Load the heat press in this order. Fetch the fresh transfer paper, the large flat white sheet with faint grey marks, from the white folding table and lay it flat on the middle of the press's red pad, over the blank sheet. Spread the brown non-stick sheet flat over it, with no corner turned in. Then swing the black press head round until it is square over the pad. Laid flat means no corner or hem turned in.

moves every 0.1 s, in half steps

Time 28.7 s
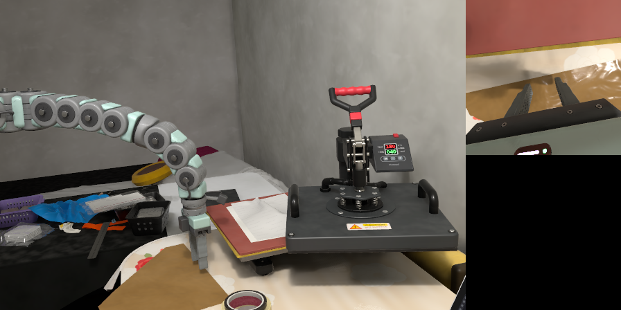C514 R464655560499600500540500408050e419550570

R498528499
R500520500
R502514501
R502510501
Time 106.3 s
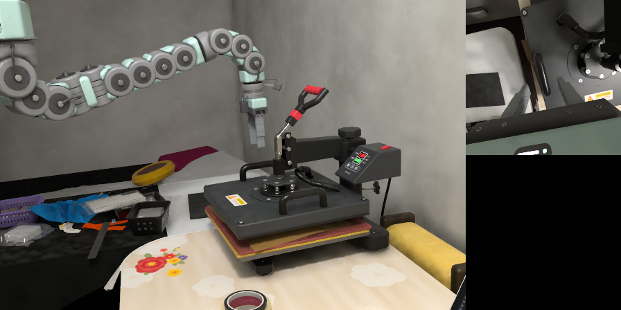C514 R513587627501600499527499404059e460512610

hold
hold
hold
hold
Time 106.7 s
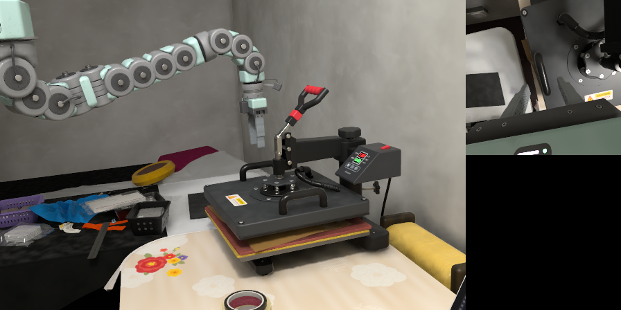C514 R513587627501600499527499404059e460512610

done
